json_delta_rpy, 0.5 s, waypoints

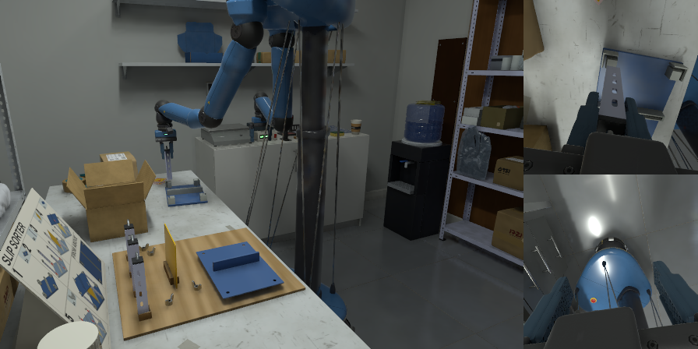R 261 -443 187, 0 0 -100, -78 -62 0, 94. L 564 25 172, -1 0 -100, -81 -58 1, 28. Base. Camera -404 1467 573, 31 -91 -28, -95 -33 0

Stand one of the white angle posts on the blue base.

{"right": {"position": {"x": -1.1, "y": 1.0, "z": 0.8}, "rotation": {"roll": 0.0, "pitch": -0.1, "yaw": 0.0}}, "left": {"position": {"x": 13.8, "y": -11.7, "z": -0.3}, "rotation": {"roll": -0.3, "pitch": -0.5, "yaw": 0.0}, "grip": 0.00}, "base": {"forward": 0.0, "left": 0.1, "turn_left": 0.0}}
